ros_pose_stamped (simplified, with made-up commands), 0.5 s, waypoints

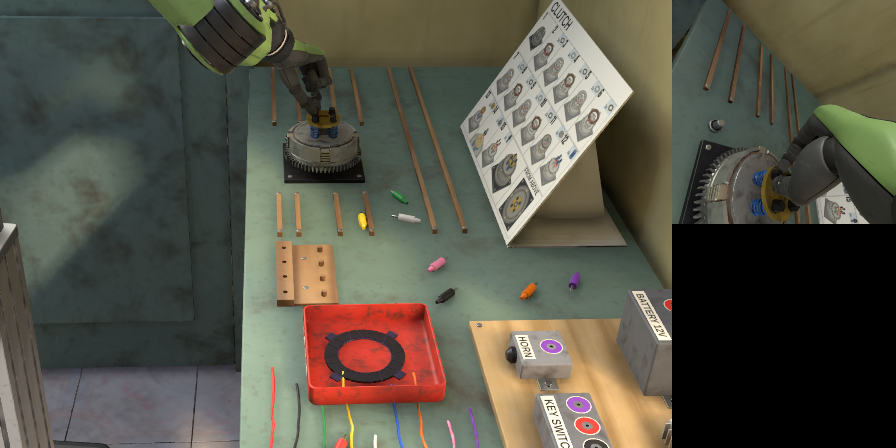R 379 -504 107, -10 -38 -92, 93 -37 5, 0, tips 14 36 123, 16 57 124, 7 44 67, -10 40 59. Base. Camera -1148 -604 814, 85 3 -53, 5 -100 3
pose: {position: {x: 0.3789, y: -0.5037, z: 0.1066}, orientation: {x: 0.813, y: 0.547, z: -0.151, w: 0.129}}
gripper: {position: 0.0000}
thumb: {thumb_x: 0.0138, thumb_y: 0.0365, thumb_z: 0.1234}
index: {index_x: 0.0161, index_y: 0.0566, index_z: 0.1243}
middle: {middle_x: 0.0067, middle_y: 0.0440, middle_z: 0.0672}
ring: {ring_x: -0.0100, ring_y: 0.0405, ring_z: 0.0593}
base: {forward: 0.0000, left: 0.0000, turn_left: 0.000}

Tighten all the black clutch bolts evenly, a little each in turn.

pose: {position: {x: 0.3783, y: -0.5064, z: 0.1068}, orientation: {x: 0.997, y: 0.069, z: -0.037, w: 0.014}}
thumb: {thumb_x: 0.0172, thumb_y: 0.0479, thumb_z: 0.1199}
index: {index_x: 0.0181, index_y: 0.0470, index_z: 0.1207}
middle: {middle_x: 0.0068, middle_y: 0.0451, middle_z: 0.0628}
ring: {ring_x: -0.0100, ring_y: 0.0424, ring_z: 0.0561}
